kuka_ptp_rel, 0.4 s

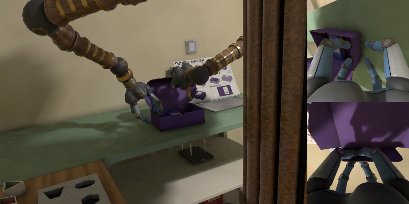R joints 20 73 -121 109 -17 -95 68, 740 32 1073, 99 2 -16, 10 71 70, 7, tips 0 -14 177, 13 -2 177, -2 13 177, -15 1 177. L joints 56 85 -120 102 102 -42 -9, 626 210 926, 1 -46 -89, -72 61 -33, 69, tips 0 46 179, 44 -1 178, 1 -43 177, -45 0 179. Torso joints 466. Base. Camera -524 498 1299, 94 -25 -25, -28 -96 -9

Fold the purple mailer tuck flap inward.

R: PTP_REL {A1 2.85, A2 3.33, A3 8.96, A4 5.75, A5 20.59, A6 3.94, A7 -7.63}
R: GRIP(33.1)
R: SET_thumb({thumb_x 0.0, thumb_y -16.7, thumb_z 1.7})
R: SET_index({index_x 14.9, index_y 1.2, index_z 2.0})
R: SET_middle({middle_x 1.1, middle_y 17.0, middle_z 1.1})
R: SET_ring({ring_x -16.3, ring_y -0.3, ring_z 1.4})
L: PTP_REL {A1 0.02, A2 0.04, A3 -0.01, A4 0.08, A5 -0.04, A6 0.03, A7 0.07}
L: GRIP(72.8)
L: SET_index({index_x 2.0, index_y 1.4, index_z 1.5})
L: SET_middle({middle_x -1.5, middle_y -2.3, middle_z 1.3})
